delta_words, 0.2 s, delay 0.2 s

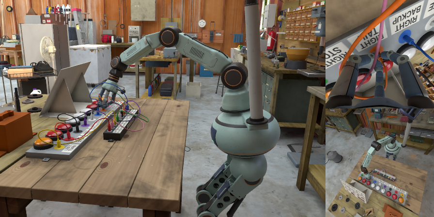R -331 413 1515, -34 91 -24, -76 -42 -49, 6, tips 0 -10 145, 10 5 146, -10 5 146. Base. Camera 464, 0 27 96, 100 -1 0

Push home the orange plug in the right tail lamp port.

R left 1 down 8 tipaway 0 open 26t500526482i466481469m535481468 B500500500
